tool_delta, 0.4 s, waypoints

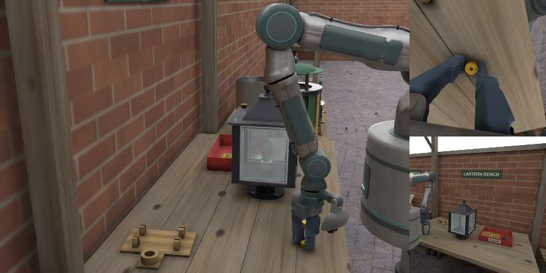R 288 672 1145, -1 100 1, 53 1 -85, 29. Base. Camera 684, 0 29 96, 100 1 0

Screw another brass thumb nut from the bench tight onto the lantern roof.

R500500496500500501491 B500500500
